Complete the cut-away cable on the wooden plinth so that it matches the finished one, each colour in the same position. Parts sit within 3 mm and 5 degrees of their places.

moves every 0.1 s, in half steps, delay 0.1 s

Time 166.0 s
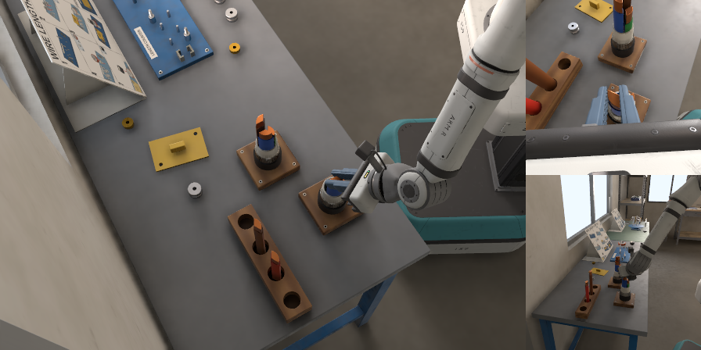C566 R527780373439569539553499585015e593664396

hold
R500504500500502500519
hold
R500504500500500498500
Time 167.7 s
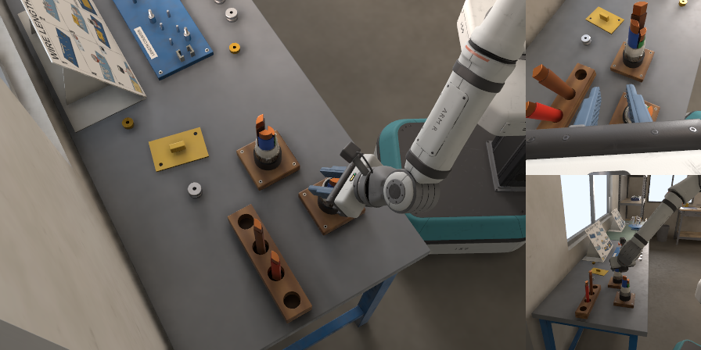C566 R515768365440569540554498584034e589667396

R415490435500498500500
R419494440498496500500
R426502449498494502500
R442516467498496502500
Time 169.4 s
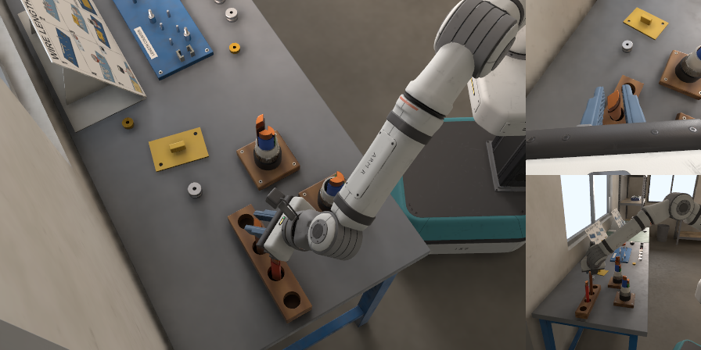C566 R488777350439570537551499586019e575689389

hold
hold
R500494502
R500484502
R500466500
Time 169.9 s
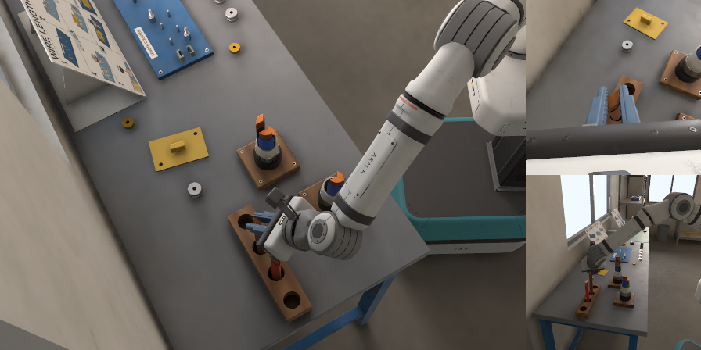C566 R488777350439570537551499586015e575688389

R502444498
R502434500500496500500
R504442502500490498500
R505458507500482498500
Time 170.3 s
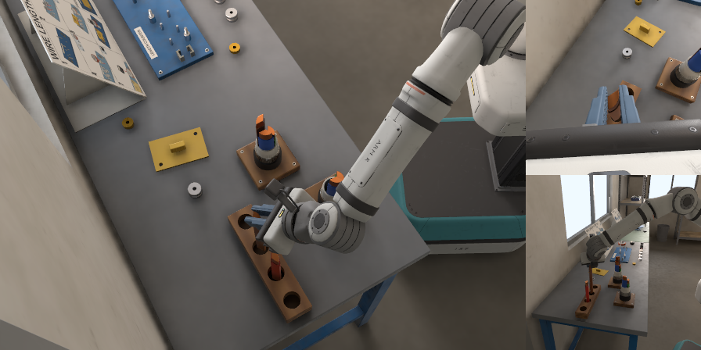C566 R488765350438570535549499587015e578681392

R507472509500472498500
R508480513502466496500
R510482513502462496500
R512484514500460496500
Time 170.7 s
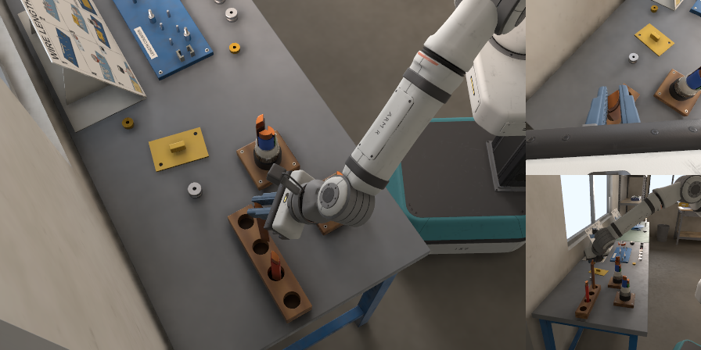C566 R489761353434572521527497596015e581671399

R514486514500460498500
R514486514500460498500
R517486512500460498500
R516486514500460498500
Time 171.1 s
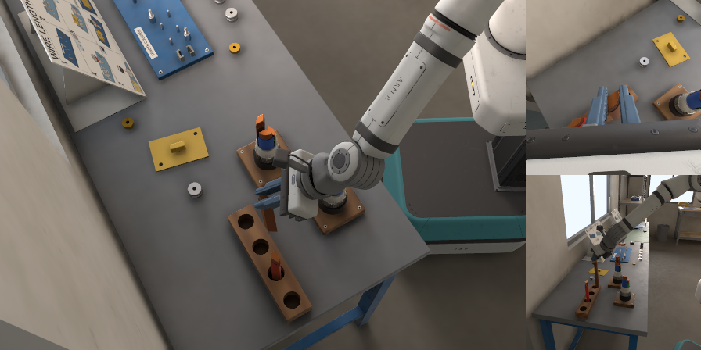C566 R492759355432573501498497600015e585661407

R518488514500460498500
R520488515500460498500
R520488515500460498500
R522488515500460500500
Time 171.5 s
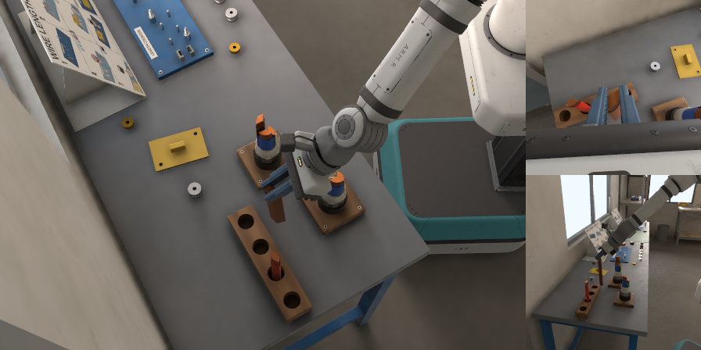C566 R496757358435574482470497595015e587654416

R522488515500460500500
R524488517500460500500
R524488517500460500500
R526488517500460500500
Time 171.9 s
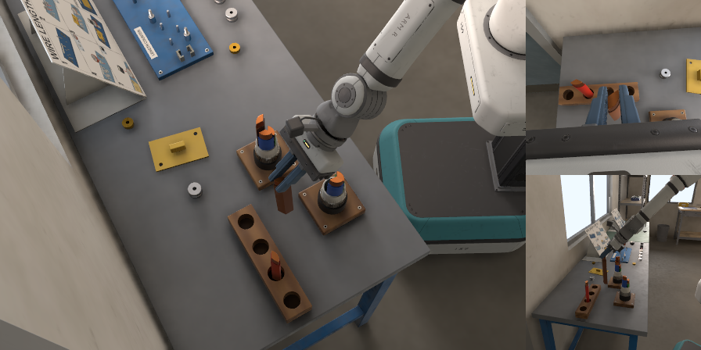C566 R500755361442574466447497585015e589651422

R528488518500460500500
R532488520500460500500
R532488522500460502500
R532488522500460502500
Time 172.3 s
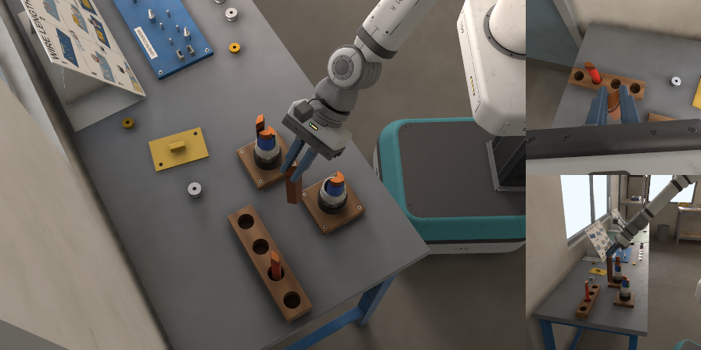C566 R506753364454574451425498566015e590647429

R532488520500460502500
R534488520500460502500
R536488522500460502500
R536488522500460500500
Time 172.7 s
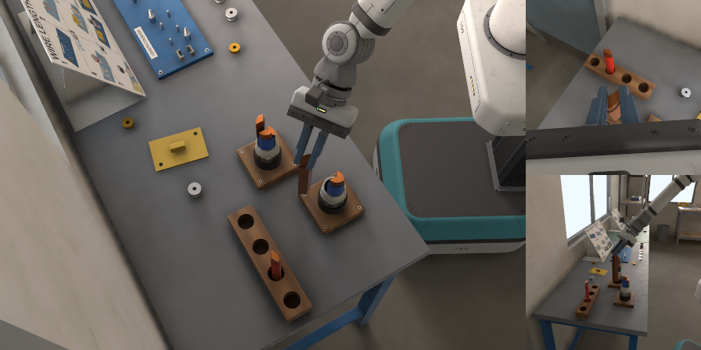C566 R514751369472574438408497538015e591645436

R538490523498462500500
R534490520496466500500
R530492518496470500500
R525496513496474498500
